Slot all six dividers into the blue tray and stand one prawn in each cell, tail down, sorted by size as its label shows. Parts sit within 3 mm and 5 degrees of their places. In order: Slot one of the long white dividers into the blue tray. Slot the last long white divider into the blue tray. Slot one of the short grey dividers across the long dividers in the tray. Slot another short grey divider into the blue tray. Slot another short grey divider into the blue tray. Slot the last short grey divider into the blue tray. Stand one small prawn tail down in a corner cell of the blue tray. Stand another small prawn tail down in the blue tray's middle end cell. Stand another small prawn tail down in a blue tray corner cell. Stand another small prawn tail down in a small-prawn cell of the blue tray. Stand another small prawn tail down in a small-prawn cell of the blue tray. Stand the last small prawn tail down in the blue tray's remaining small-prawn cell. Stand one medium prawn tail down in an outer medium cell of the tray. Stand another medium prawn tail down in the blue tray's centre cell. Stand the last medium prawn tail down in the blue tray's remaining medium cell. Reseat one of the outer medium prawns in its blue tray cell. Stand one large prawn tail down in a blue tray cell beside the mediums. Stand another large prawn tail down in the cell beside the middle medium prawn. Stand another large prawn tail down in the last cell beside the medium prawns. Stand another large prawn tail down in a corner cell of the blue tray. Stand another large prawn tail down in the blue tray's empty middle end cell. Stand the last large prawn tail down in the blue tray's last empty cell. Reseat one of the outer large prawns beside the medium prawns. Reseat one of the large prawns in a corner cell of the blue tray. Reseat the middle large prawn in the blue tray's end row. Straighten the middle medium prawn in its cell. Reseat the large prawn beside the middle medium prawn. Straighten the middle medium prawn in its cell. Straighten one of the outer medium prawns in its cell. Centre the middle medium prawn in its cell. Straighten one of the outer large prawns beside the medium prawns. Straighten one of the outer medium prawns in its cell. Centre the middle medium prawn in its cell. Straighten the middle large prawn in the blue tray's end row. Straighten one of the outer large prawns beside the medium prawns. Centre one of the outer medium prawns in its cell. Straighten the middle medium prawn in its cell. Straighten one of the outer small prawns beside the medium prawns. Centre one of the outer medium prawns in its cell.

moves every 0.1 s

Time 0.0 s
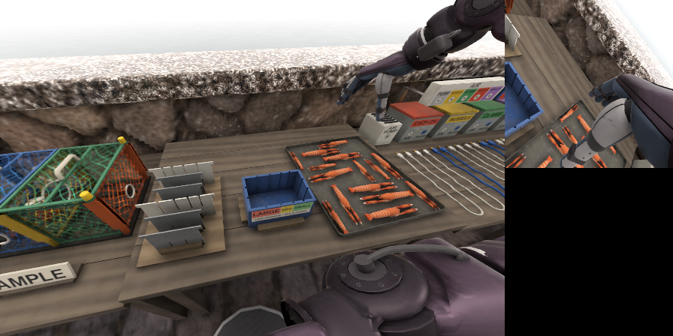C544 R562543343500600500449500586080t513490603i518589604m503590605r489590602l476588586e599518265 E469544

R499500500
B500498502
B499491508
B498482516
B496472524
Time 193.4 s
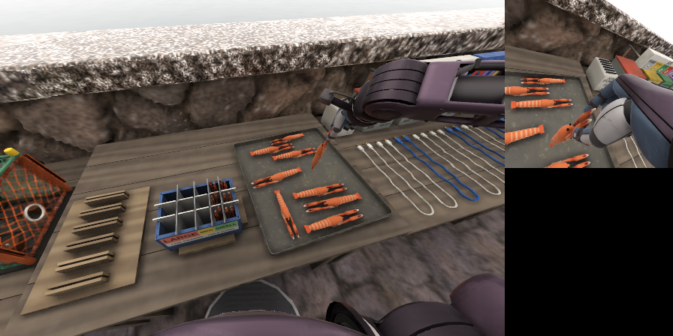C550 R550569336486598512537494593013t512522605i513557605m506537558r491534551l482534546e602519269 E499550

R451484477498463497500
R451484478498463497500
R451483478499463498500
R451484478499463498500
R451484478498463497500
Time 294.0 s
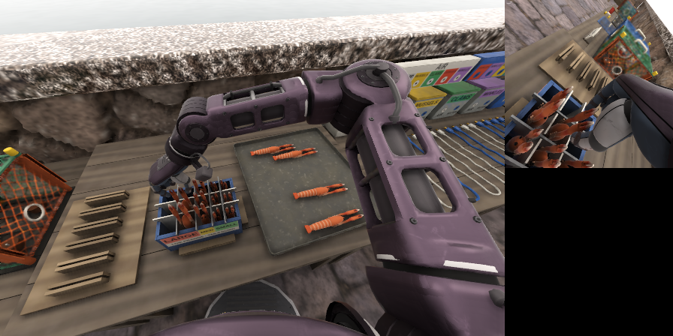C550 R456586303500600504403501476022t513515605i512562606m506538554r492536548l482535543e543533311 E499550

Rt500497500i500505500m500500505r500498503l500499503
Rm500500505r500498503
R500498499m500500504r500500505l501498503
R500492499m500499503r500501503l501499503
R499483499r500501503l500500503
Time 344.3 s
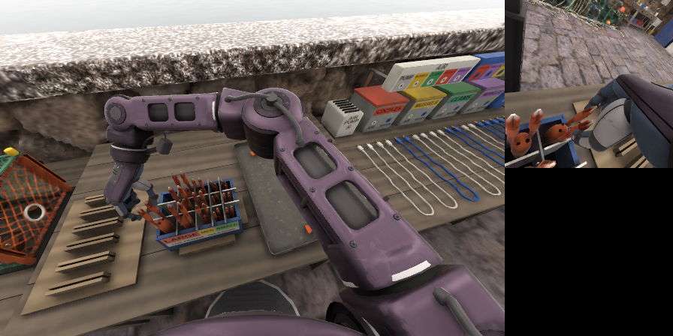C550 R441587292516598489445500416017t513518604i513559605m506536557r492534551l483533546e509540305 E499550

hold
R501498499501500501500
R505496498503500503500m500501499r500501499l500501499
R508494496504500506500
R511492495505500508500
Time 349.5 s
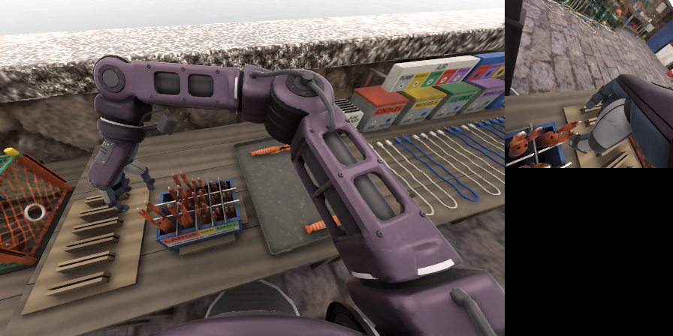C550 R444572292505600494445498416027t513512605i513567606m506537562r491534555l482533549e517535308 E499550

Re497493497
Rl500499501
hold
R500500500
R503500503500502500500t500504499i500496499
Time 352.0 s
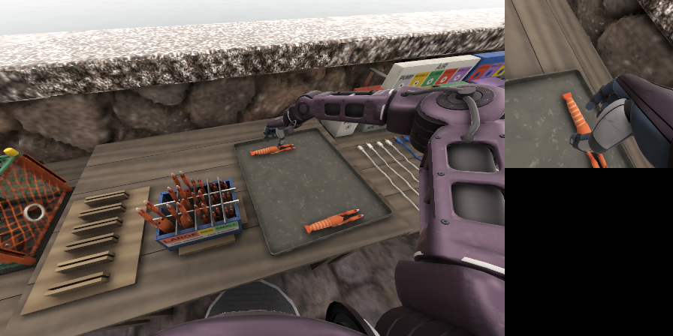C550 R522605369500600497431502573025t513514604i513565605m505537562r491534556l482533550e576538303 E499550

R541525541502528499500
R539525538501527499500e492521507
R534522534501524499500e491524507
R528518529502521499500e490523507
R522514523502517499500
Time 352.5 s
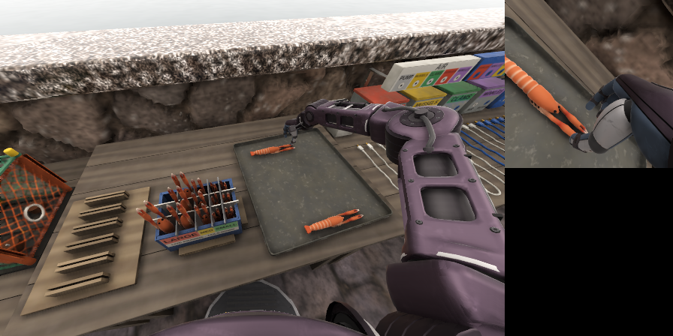C550 R540616386500600499467501594025t513514604i513565605m505537562r491534556l482533550e573548306 E499550

R514510515501511499500
hold
hold
R498499499501500500500
hold
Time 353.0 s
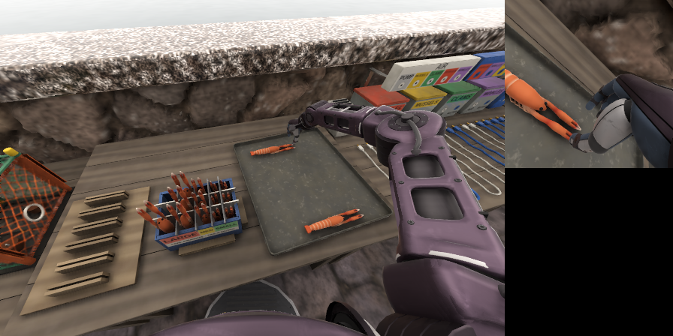C550 R543618389500600500473500596025t513514604i513565605m505537562r491534556l482533550e570551307 E499550

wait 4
R498498500
hold
hold
hold
R500506499
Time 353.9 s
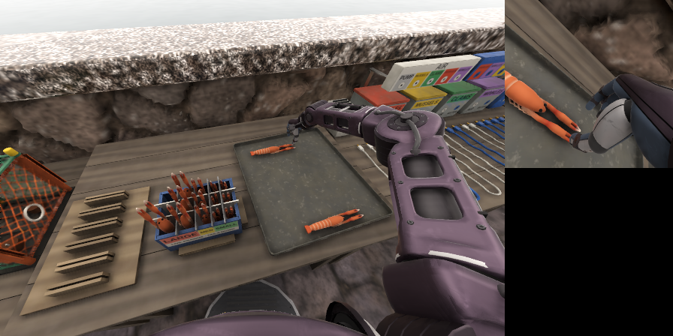C550 R542617389500600500473500596025t513514604i513565605m505537562r491534556l482533550e570551307 E499550

R500513499
R499520499
R499522499
R499521498
R500516498
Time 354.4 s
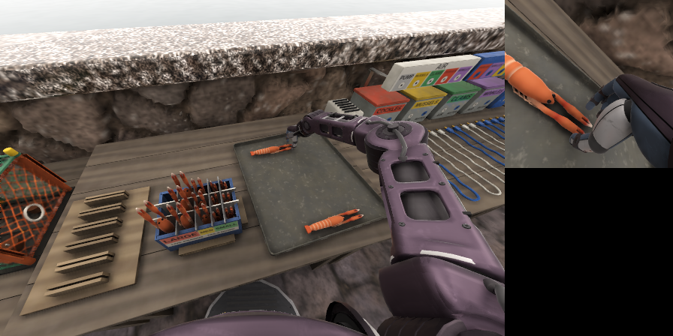C550 R542626389500600500473500596025t513514604i513565605m505537562r491534556l482533550e568557308 E499550

R499509499500500500500
hold
hold
Rt500505500i500496500
hold
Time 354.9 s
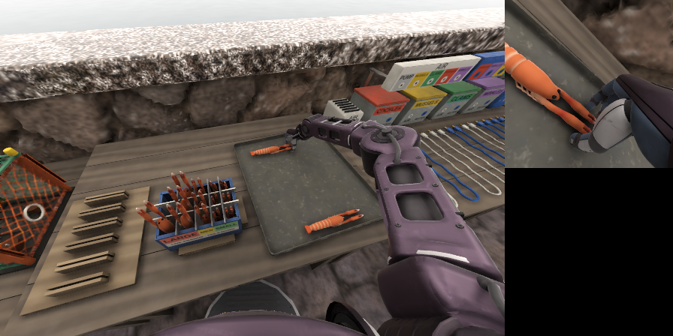C550 R542629389500600500473500596023t513515604i513564605m505537562r491534556l482533550e568559308 E499550

Rt500505500i500496500
Rt500504500i500496500
Rt500499500i499500500
Rt500503499i500496499m500500499r500500499
Rt500507499i501493499m500500497r500500497l501500498
Ri501494499
Rt500507499i500494499m500500497l501500498
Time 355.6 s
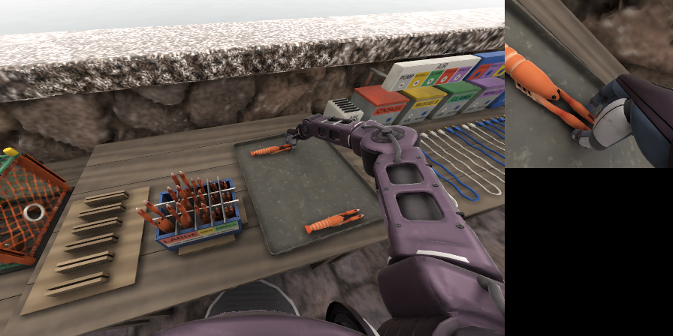C550 R542629389500600500473500596017t513519604i513560605m505537560r492534553l482533548e568559308 E499550

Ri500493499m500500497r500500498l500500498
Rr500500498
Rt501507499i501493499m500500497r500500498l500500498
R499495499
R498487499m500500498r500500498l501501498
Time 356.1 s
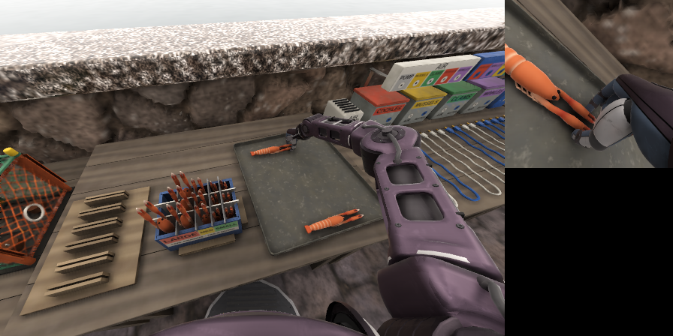C550 R542629389500600500473500596017t513519604i513560605m505537556r492534551l482533546e568559308 E499550

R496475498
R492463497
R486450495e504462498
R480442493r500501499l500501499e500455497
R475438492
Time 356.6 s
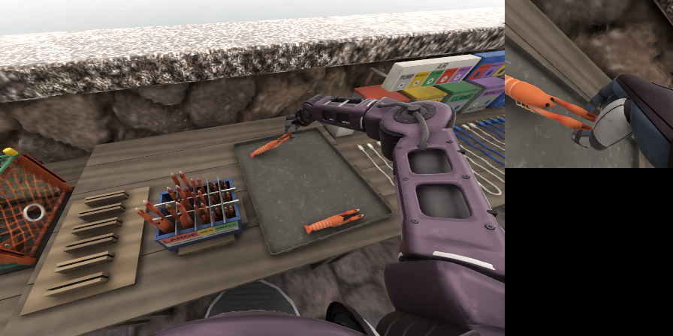C550 R538609388500600500473500596017t513519604i513560605m505537555r492534549l482534544e570544307 E499550

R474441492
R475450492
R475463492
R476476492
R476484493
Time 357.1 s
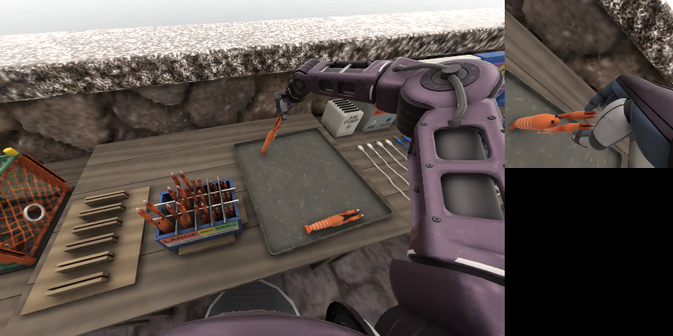C550 R526588384500600500473500596017t513519604i513560605m505537555r492535549l482535544e567531305 E499550

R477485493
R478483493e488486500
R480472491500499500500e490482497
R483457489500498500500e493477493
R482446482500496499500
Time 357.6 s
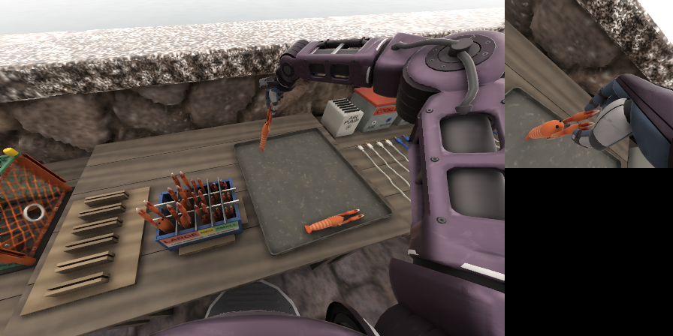C550 R516576381500600500472500596017t513519604i513560605m505537555r492535549l482535544e562523304 E499550

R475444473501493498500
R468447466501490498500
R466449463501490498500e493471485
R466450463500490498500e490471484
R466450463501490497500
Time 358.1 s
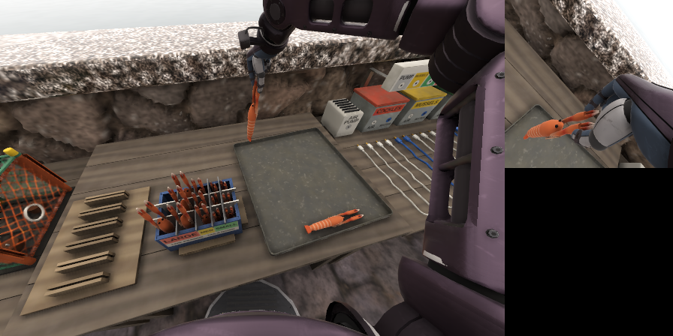C550 R502550366503600502459500591017t513519604i513560605m505537555r492535549l482535544e559508297 E499550

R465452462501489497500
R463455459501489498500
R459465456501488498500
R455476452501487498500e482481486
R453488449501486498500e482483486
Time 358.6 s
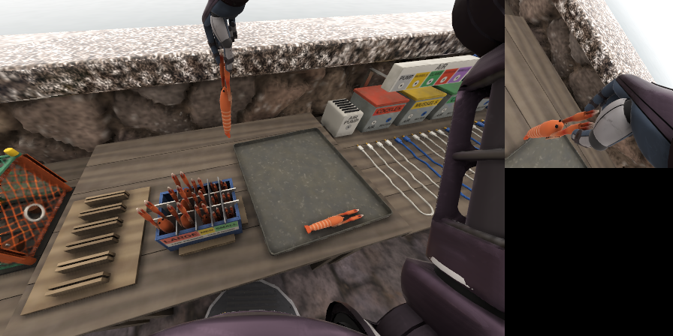C550 R484531346507600505441500581017t513519604i513560605m505537555r492535549l482535544e551498290 E499550

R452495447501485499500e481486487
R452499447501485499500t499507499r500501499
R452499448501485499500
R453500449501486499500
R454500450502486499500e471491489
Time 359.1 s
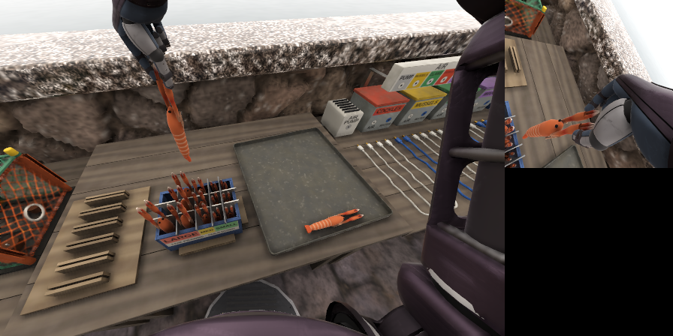C550 R460530320508599509423500564017t512519605i513560605m505537555r492535548l482535543e540492285 E499550

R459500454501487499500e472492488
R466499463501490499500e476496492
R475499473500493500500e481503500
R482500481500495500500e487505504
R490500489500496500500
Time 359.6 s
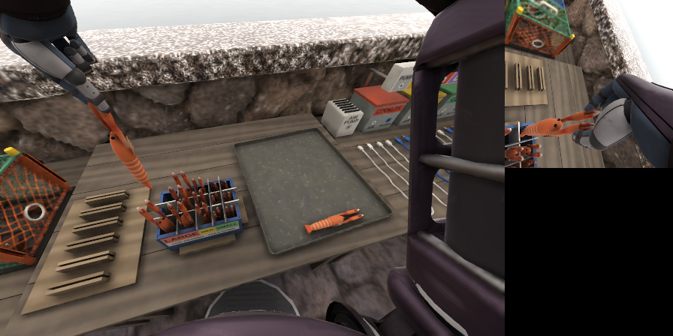C550 R445530303507599512414500551017t512519605i513560605m505537555r492535548l482535543e529491282 E499550

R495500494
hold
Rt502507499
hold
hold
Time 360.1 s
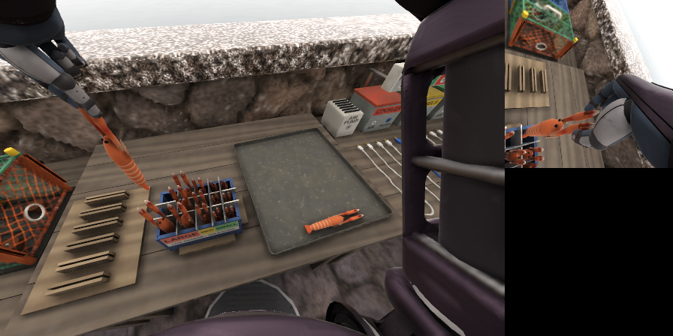C550 R443530302507599513413500549017t513519605i513560605m505537555r492535548l482535543e528491282 E499550

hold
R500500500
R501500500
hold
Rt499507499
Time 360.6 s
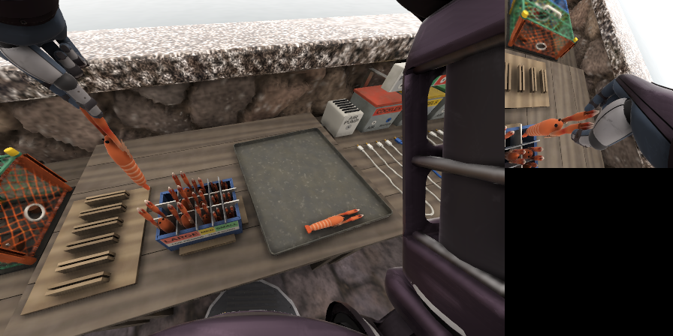C550 R444530302507599513413500549017t513519605i513560605m505537555r492535548l482535543e529491282 E499550

hold
hold
R500508499501500500500
R500518499
R501533499502500499500e501506508
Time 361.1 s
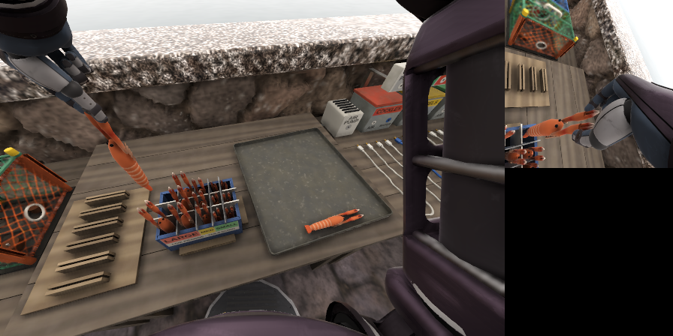C550 R444533302507599513413500549017t512519605i513560605m505537555r492535548l482535543e529492283 E499550

R502543499503500499500e500515517
R502550498503500499500e498520522
R501549497503500499500e496524524
R500539498e495519518
R500527498501500500500t501507498e496516514
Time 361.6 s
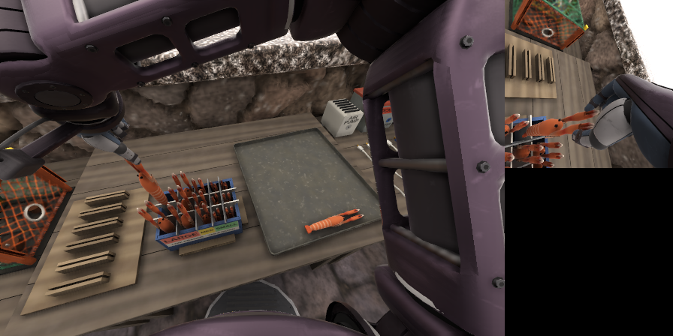C550 R445555301509598518413499549017t512519605i513560605m505537555r492535548l482535543e528500292 E499550

R500514499e498510508
hold
hold
hold
R500506499e499507506
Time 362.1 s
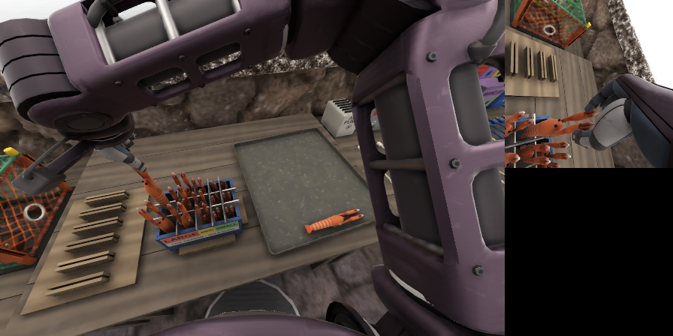C550 R445559302508598518413498549017t512519604i513560605m505537555r492535548l482535543e528503294 E499550

R500513499e498515512
R500525499e496522516
R499533499500500501500e495528518
R499539499e495533519
R500540499500500501500e495537519
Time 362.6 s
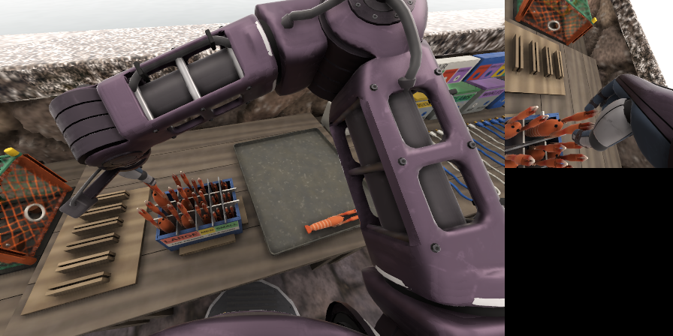C550 R445572301507598518413498549017t513519604i513560605m505537555r492535548l482535543e526515302 E499550

R500538499e496537517
R500533499500500501500e496538515
R500524498e498528510
R500514499
R500506499
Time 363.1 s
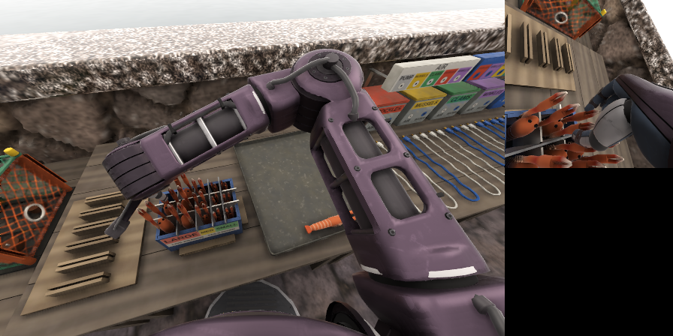C550 R445586301506598518413497549017t512519604i513560605m505537555r492535548l482535543e524529308 E499550

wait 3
Rt501505499i501495499
Rt500502500i500498500
Rt500499500i500501500
Rt500497500i500503500
Rt500495500i500505500
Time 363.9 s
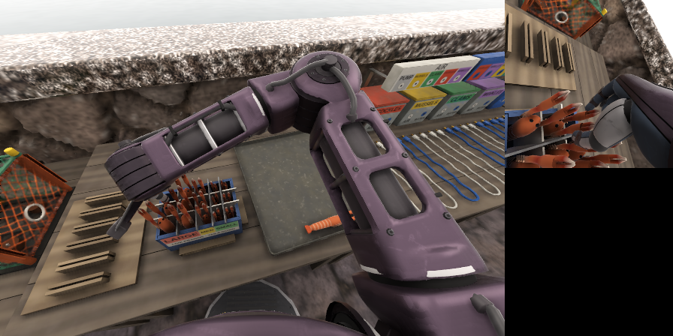C550 R445586301506598518413497549020t512517604i513563605m505537555r492535548l482535543e524530308 E499550

Rt500495500i500505500m500500503r500499503l500500502
Ri500503500m500500505l500499503
Rm500500506
R499499499m500500506r500500502l501498503
R499492499l500498503
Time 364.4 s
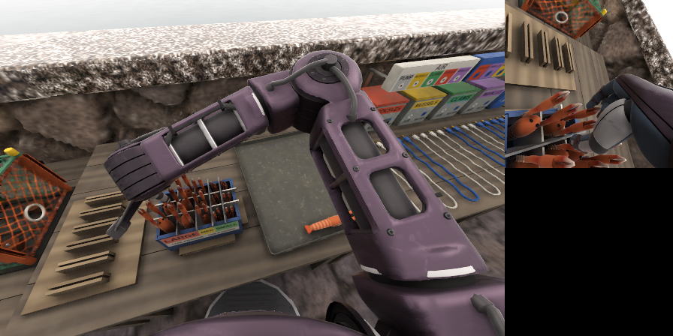C550 R445586301506598518413497549026t512513604i513567605m505536562r492534552l482533547e524530308 E499550

R500484500m500500504r500500502
R501473501m500500501
R501468502m500500499r500500502l500500501
R502469504e508476492
R503477505r500500502e508475490
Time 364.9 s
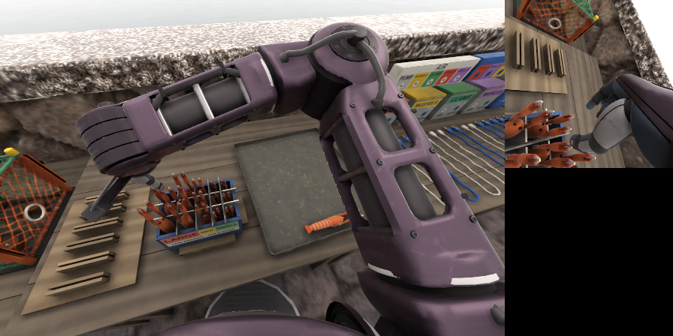C550 R446573302506598518413497549026t512513604i513567605m505537563r492534554l482532550e527522306 E499550

R502487504l500501501e506482493
Rr500499501
R500499500
hold
hold
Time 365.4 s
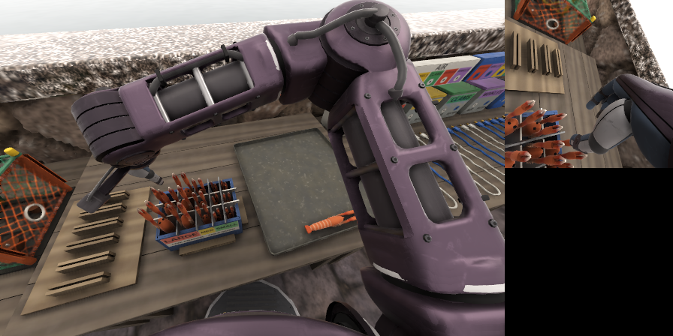C550 R446571303506598518413497549026t512513604i513567605m505537563r492533555l482533550e528518304 E499550

hold
hold
hold
hold
R508500500499502501500t500508500i500492500
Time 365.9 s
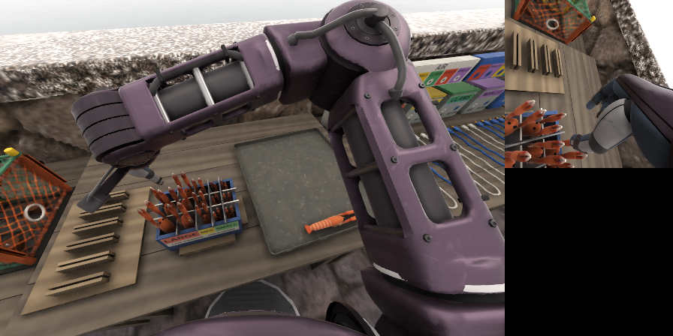C550 R446571303506598518413497549026t512513604i513566605m505537563r492533555l482533550e528518304 E499550

R519501500499503501500t500512500i500488500
R537503501498506502500t500511500i500488500
R551504502497508504500t501502500i501497500l501500499
R562504506496510505500t501506499i501492498m500500498r500500498l501500498
R566504510495511505500t500502500i500497500m499500500r499500500l501500500e570509495
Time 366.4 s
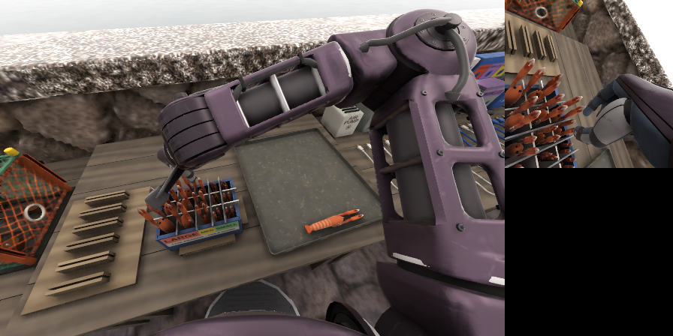C550 R468572305502599513420494560006t513525604i513552605m505536562r492533554l482533549e547520306 E499550

R565504517495511504500t500502500r500500501l500500501e573512489
R561505524495511504500t500502500i500498500m500500501r500501500l500500501e571517484
R559511527495510504500t500499500i499500500r500501500e567524480
R558519525495510504500t500500501i500501500e563530476
R557527521496509504500e558531471
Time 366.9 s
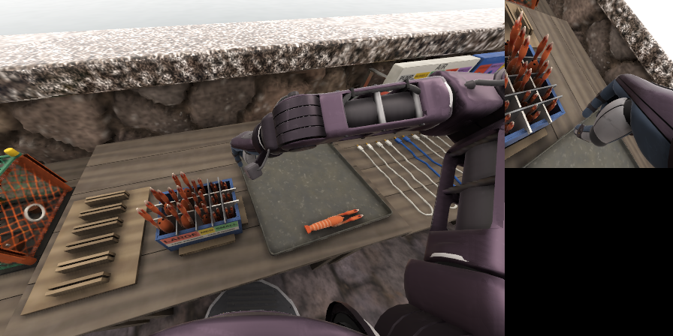C550 R498578316495600504433493574006t513526605i513552605m505536562r492534555l482533550e581530297 E499550

R556532517497508503500
R556533512497508503500
R557532508497508503500
R559528501497508503500
R562525496497508503500t500500499
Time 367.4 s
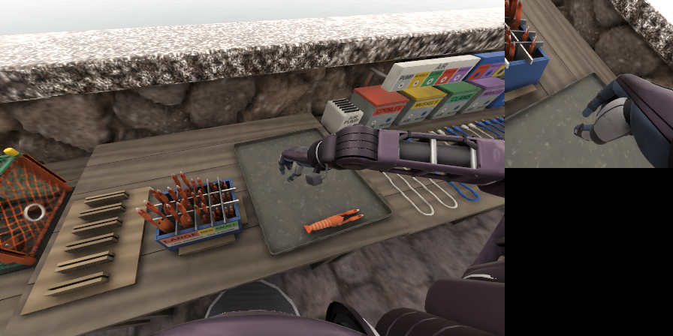C550 R527594320489599500443494582005t513526605i513552605m505537562r492534555l482533550e605545277 E499550

R562523491497508503500
R562523489496509503500
R561523487496509504500
R561524487496510504500
R560526486496510504500
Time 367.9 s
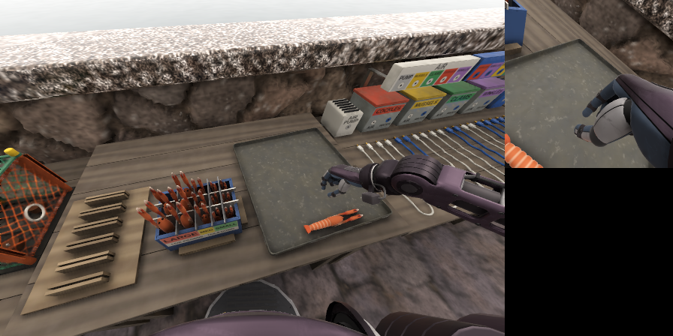C550 R558606315482598496457496590005t513526604i513552605m505537562r492534555l482533550e617553246 E499550

R559526486495510504500
R557526486495510504500e500506460
R553523487496510504500e498506469
R540517491497507503500e498506480
R526511494498505502500
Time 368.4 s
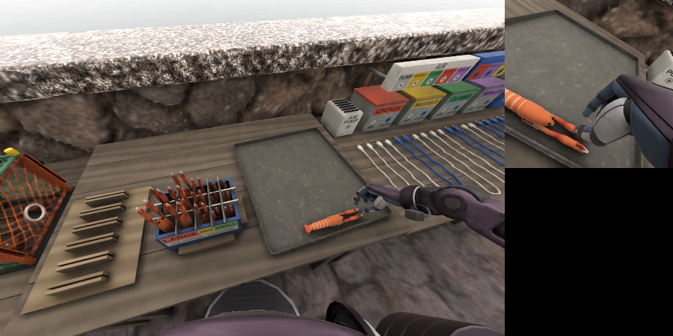C550 R583616309474596493472499596005t513526604i513552605m505537562r492534555l482533550e617556228 E499550

R512506497
hold
hold
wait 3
R498500501
hold
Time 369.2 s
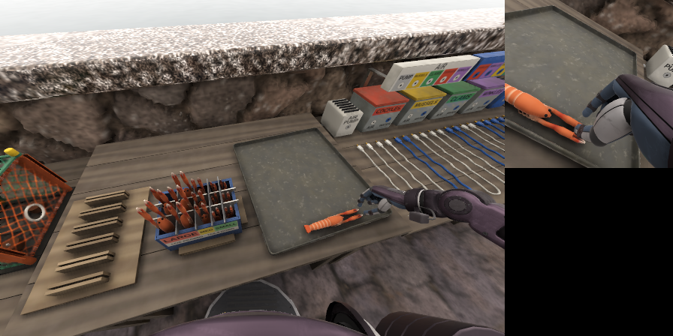C550 R585617308473596493473500596005t513526604i513552605m505537562r492534555l482533550e617556227 E499550

R498500501
hold
hold
hold
R495505503
R492511506
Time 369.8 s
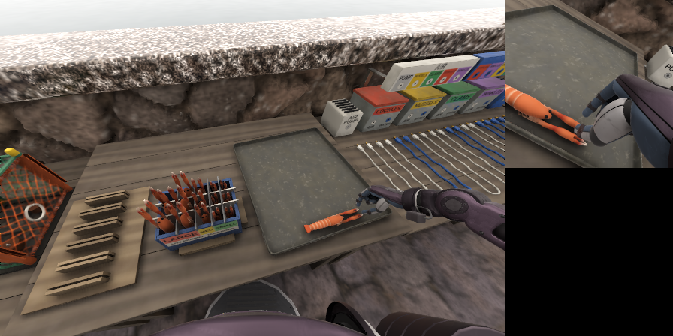C550 R584619309473596493473500596005t513526604i513552605m505537562r492534555l482533550e617556228 E499550

R490518508500499500500
R490521507
R493520505
R497514502500499499500
R498508503500497499500
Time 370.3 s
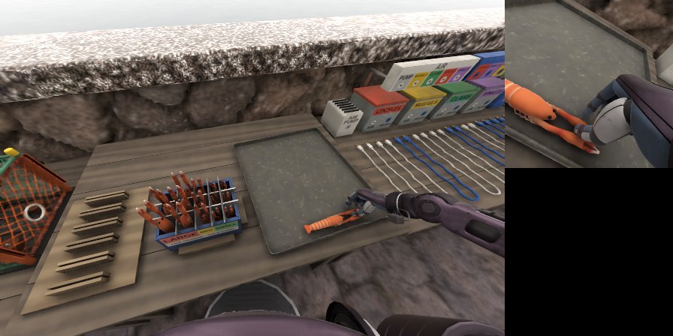C550 R581627311474596492471500596005t513526604i513552605m505537562r492534555l482533550e617556236 E499550

R497502505500495500500
R496500507500493500500
R497499507500493500500
R498495505t500500501
R499490501t499493501i499507500
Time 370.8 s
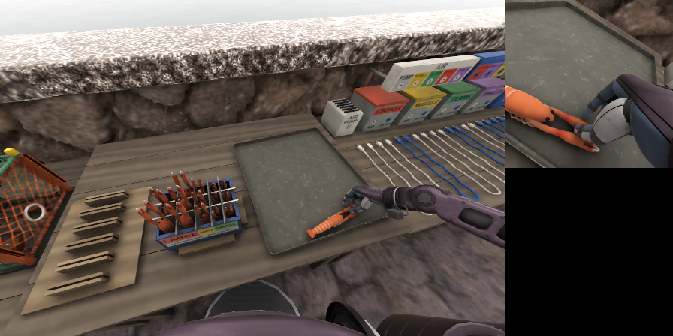C550 R580627314474596490463500593006t513526605i513552605m505537562r492534555l482533550e617556240 E499550

R502488497t500486500i500513500
R506490494t500489500i500511500
R508493493
R507495494
R504497497
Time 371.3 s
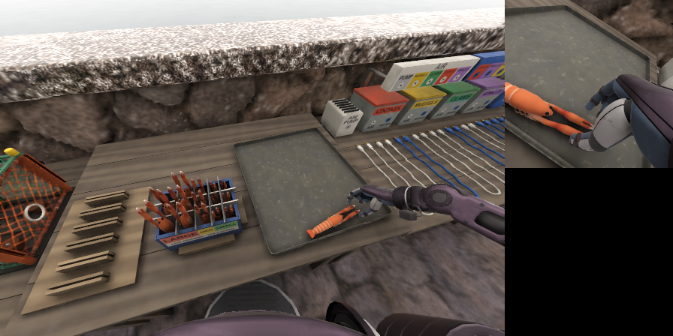C550 R583623311474596490463500593024t512514605i513565605m505537562r492534555l482533550e617556235 E499550

hold
hold
hold
R499504501500496500500
R499510502500493500500
R499515503
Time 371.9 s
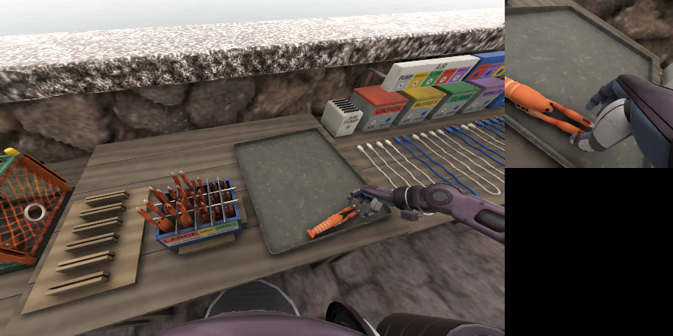C550 R584625312475596489458500591024t512513605i513565605m505537562r492534555l482533550e617556237 E499550

R499516502
R499510500
R499504499
hold
Rt500506500i500495500
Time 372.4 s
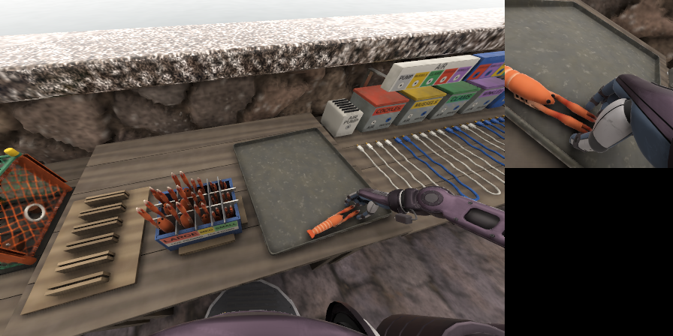C550 R584629312475596488457500590024t512513605i513565605m505537562r492534555l482533550e617556240 E499550

hold
Rt500506500i500495500
Rt500503500i500495500
Rt500504499i500496499
Rt501508498i501492498m500500497r500500498l500500498
Ri501493498
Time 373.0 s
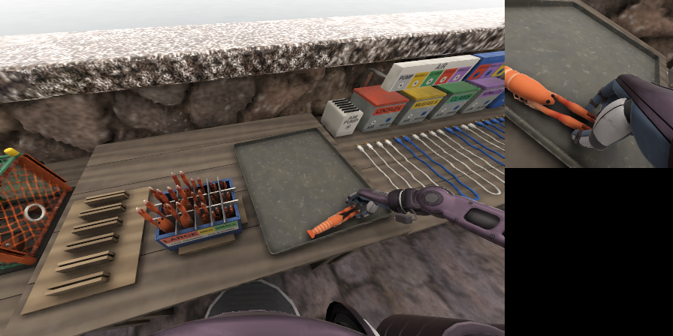C550 R584629312475596488457500590017t513519605i513560605m505537561r492534554l482533549e617556240 E499550

Rt501509498i501492498m500500497r500500498
Rm500500497r500500498l501500498
Rr500500498
Rm500500497r500500498l500500498
hold
R498495500m500500498r500500498l500500498
R498488500
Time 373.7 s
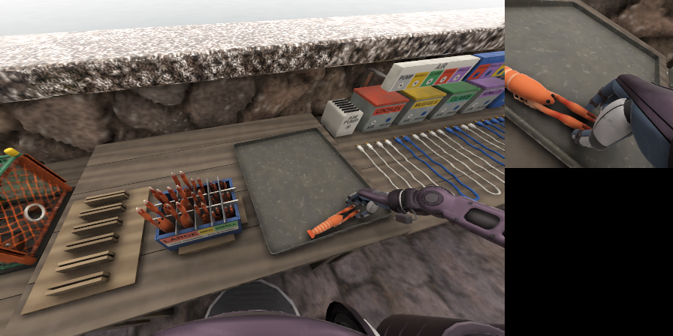C550 R584629312475596488457500590016t513519604i513560605m505537556r492534551l482533546e617556239 E499550

R495476499
R493464497
R487452494m500501499r500501499l500501499
R481444491e499501480
R477441489e499503483
